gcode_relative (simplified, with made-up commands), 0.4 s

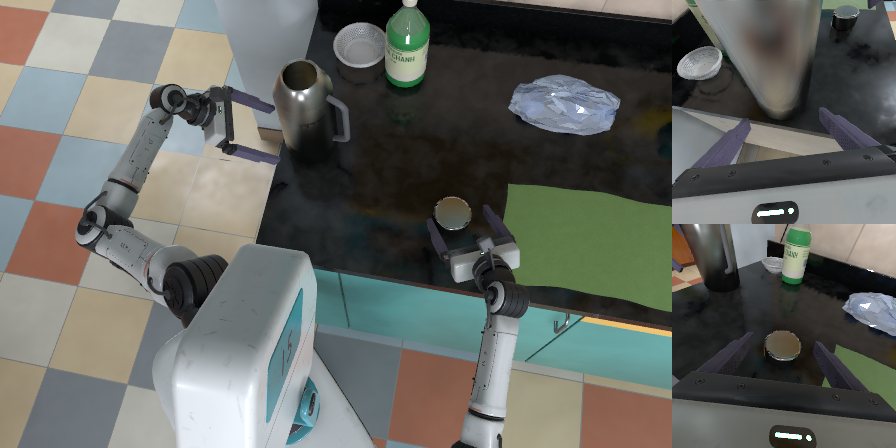R 559 177 82, 29 80 -53, 94 -34 0, 112. L 341 600 68, 64 -31 -71, -44 -90 0, 128. Camera 128 -137 1279, 16 35 -92, 83 -55 -6

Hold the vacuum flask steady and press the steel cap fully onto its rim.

T1 G91 G1 X4.7 Y11.6 Z-14.0
T2 G91 G1 X20.0 Y-10.1 Z-4.7 A0.0 B0.0 C0.5 S128.0
